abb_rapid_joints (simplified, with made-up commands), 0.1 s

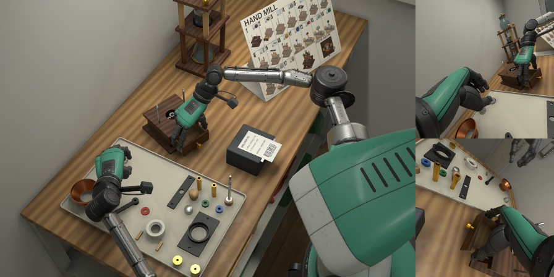R joints 109 78 -97 89 119 -63 -54, 539 -381 902, 4 -3 -100, 55 83 0, 96, tips 15 -11 123, 24 105 125, 7 104 126, -10 41 60, -22 40 55. L joints 89 4 -54 53 100 -52 -31, 650 -156 1020, 1 -55 -83, -41 76 -51, 16, tips 15 -32 124, 21 -62 125, 4 -62 125, -13 -63 122, -28 -65 109. Torso joints 180. Base. Camera 256 473 2004, 16 -61 -78, -97 -25 -1
T_ROB_R: MoveAbsJ [109.2,78.0,-97.4,88.5,118.6,-63.3,-53.6], v10, fine, tool0;
T_ROB_R: g_MoveTo 96.0;
T_ROB_R: Set_thumb [15.2,-10.9,123.1];
T_ROB_R: Set_index [23.9,105.0,124.6];
T_ROB_R: Set_middle [6.5,103.7,125.7];
T_ROB_R: Set_ring [-10.2,40.8,60.1];
T_ROB_R: Set_little [-21.9,40.0,54.9];
T_ROB_L: MoveAbsJ [88.9,4.0,-54.4,52.7,100.2,-52.0,-30.5], v10, fine, tool0;
T_ROB_L: g_MoveTo 15.6;
T_ROB_L: Set_thumb [15.3,-31.6,124.3];
T_ROB_L: Set_index [21.0,-62.3,125.0];
T_ROB_L: Set_middle [3.8,-62.1,125.3];
T_ROB_L: Set_ring [-12.6,-62.6,121.6];
T_ROB_L: Set_little [-27.8,-65.0,109.2];
Set_torso [179.6];
Set_base [0.0,0.0,0.0];

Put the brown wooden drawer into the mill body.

T_ROB_R: MoveAbsJ [110.6,78.2,-96.0,88.7,118.2,-65.8,-52.1], v60, fine, tool0;
T_ROB_R: Set_thumb [15.1,-11.0,123.1];
T_ROB_R: Set_index [23.8,104.6,124.7];
T_ROB_R: Set_middle [6.5,104.7,124.7];
T_ROB_R: Set_ring [-10.2,40.0,64.1];
T_ROB_R: Set_little [-21.3,39.9,56.7];
T_ROB_L: MoveAbsJ [88.9,4.1,-54.4,52.8,100.2,-52.0,-30.4], v10, fine, tool0;
T_ROB_L: g_MoveTo 15.7;
T_ROB_L: Set_thumb [15.4,-31.4,124.3];
T_ROB_L: Set_index [21.0,-62.4,124.8];
T_ROB_L: Set_middle [3.9,-62.6,125.0];
T_ROB_L: Set_ring [-12.6,-63.1,121.7];
T_ROB_L: Set_little [-27.8,-64.2,109.2];
Set_base [-0.1,-0.1,0.0];
